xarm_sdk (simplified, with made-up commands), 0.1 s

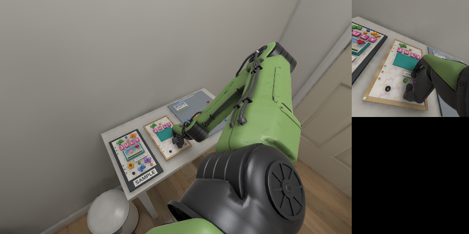R 344 -369 2, 3 15 -99, 86 -51 -5, 12, tips 17 28 106, 18 66 106, 7 43 74, -10 40 66. Base. Head -51 48. Camera 99 -61 623, 42 -52 -74, -78 -63 0
arm.set_servo_cartesian([343.7, -369.3, 2.2, -177.2, -8.2, 58.6])
arm.set_gripper_position(103)
arm.move_thumb(17.5, 27.8, 106.3)
arm.move_index(17.6, 65.6, 106.2)
arm.move_middle(6.5, 43.4, 74.2)
arm.move_ring(-9.9, 40.0, 65.6)
base.move(0.0, 0.0, 0.0)
head.move(-51.2, 48.2)

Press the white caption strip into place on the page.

arm.set_servo_cartesian([342.5, -369.4, 4.0, -177.9, -8.5, 58.7])
arm.set_gripper_position(105)
arm.move_thumb(17.4, 27.7, 106.3)
arm.move_index(16.8, 66.4, 108.3)
arm.move_middle(6.5, 43.7, 73.9)
arm.move_ring(-9.9, 40.4, 65.3)
base.move(0.2, 0.0, 0.0)
head.move(-51.1, 48.2)
